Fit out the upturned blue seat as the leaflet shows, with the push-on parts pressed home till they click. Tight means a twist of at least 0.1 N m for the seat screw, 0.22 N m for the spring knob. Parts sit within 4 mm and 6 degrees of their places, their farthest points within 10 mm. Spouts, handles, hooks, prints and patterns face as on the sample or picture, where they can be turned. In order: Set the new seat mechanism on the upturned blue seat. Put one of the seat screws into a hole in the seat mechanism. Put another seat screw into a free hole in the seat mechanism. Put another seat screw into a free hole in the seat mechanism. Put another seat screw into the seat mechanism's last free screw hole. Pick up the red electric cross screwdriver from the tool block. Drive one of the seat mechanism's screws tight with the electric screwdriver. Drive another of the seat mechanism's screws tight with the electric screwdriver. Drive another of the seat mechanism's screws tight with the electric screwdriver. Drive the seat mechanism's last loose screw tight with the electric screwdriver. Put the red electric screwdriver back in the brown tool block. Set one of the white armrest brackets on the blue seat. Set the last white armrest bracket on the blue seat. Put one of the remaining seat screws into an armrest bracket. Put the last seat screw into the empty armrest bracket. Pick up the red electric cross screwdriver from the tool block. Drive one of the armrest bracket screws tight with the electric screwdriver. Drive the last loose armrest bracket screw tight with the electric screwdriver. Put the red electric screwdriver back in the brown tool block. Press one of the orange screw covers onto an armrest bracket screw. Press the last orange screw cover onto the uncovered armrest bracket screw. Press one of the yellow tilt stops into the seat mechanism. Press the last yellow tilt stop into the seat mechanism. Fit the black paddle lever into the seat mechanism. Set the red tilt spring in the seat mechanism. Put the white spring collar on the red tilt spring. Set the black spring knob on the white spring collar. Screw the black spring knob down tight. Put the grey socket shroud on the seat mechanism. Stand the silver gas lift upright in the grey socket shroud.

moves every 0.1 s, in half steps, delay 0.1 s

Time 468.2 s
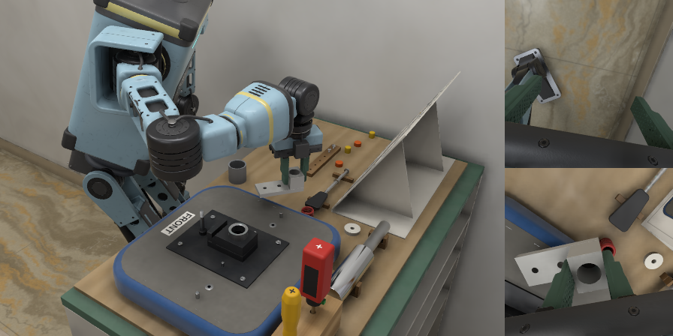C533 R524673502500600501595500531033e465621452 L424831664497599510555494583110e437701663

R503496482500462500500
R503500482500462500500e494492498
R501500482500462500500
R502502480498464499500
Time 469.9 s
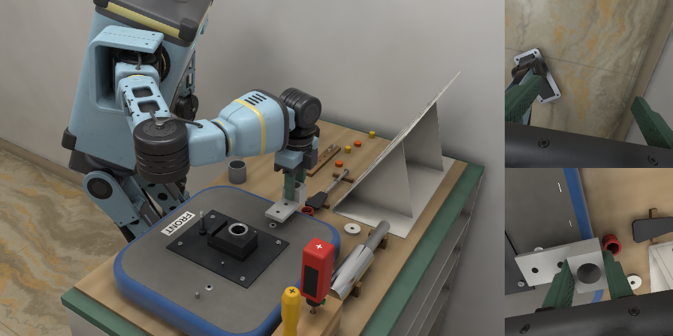C533 R522677493499600501556500583033e458621450 L424831664497599510555494583110e437700663

R491510502
R496510501
R498514499
R500516500
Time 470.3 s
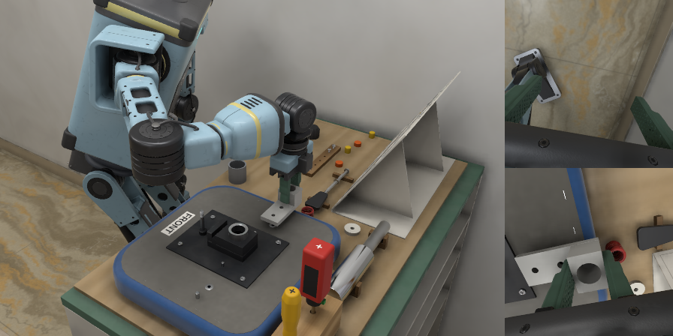C533 R521679494499600502555499583033e457622449 L424831664497599510555494583110e437700663

R500514500
R500514500
R500514500
hold
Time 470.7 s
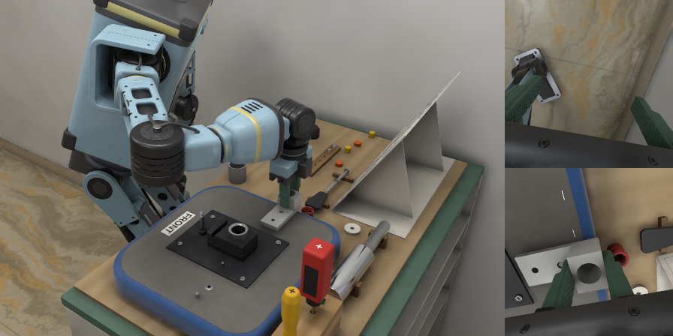C533 R521682493499600502555499583033e457622449 L424831664497599510555494583110e437700663

hold
hold
R500502500500500500510
hold
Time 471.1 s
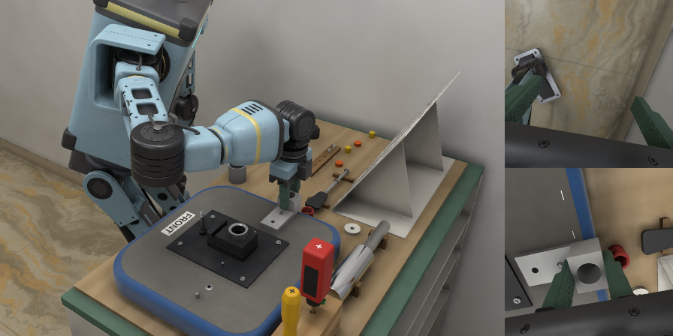C533 R521683493499600502555499583033e457623449 L424831664497599510555494583110e437700663

hold
hold
R500496500
R500480500
R501456502
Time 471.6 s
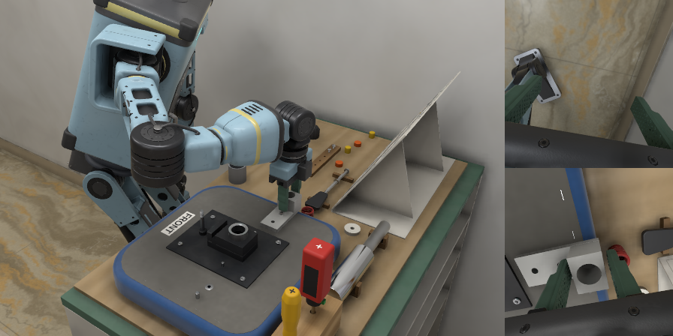C533 R521683493499600502555499583043e457622449 L424831664497599510555494583110e437700663

R501430511500504500500
R499414525500510500500
R499424552500520500500e535476510
R500446577499530502513e553478520 Le503500505
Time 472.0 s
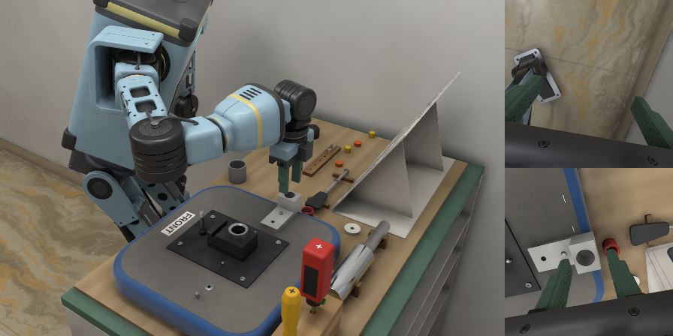C533 R521670496499600502558499581043e459620450 L424831664497599510555494583110e437700663

R499474594499534502500
R498496598500536500500
R498512598500538500500
R498514598502538501500
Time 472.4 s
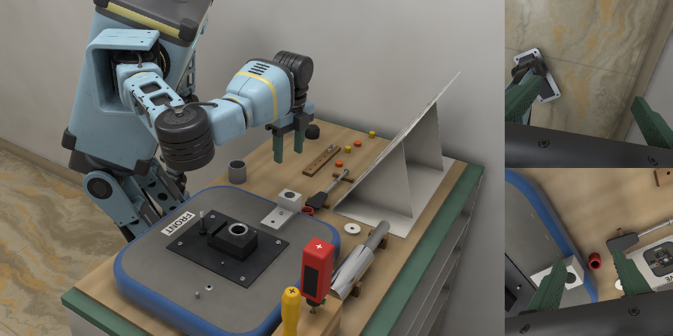C533 R520663514499600501576500565056e471617455 L424831664497599510555494583110e437701663

R496518597502538501500
R494520596500538500500e568502552
R492520596500538500500e567500555 Le502500501
R490520595500538500500
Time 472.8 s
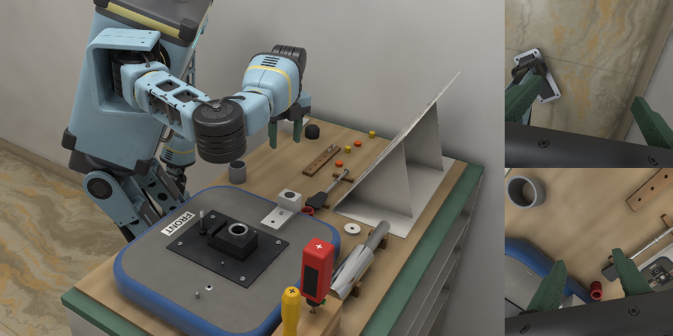C533 R519667538499600501592501538056e490618468 L424831664497599510555494583110e437700663

R489524595502538501500
R487526592502538499500
R485528592500538500500
R485528592500538500500
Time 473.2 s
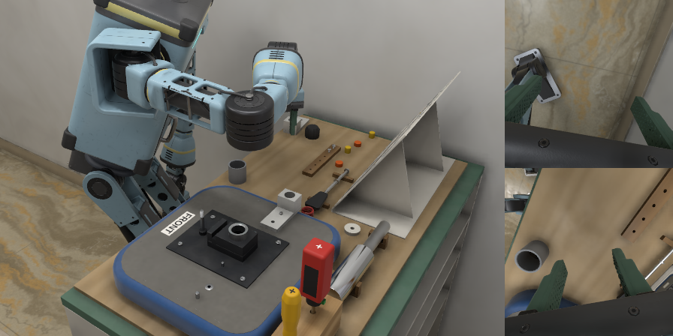C533 R516672558499600501599501511056e503622484 L424831664497599510555494583110e438701663

R485530594500538500500e545514580
R483530591500538500500
R483530591500538500500
R483530591500538500500
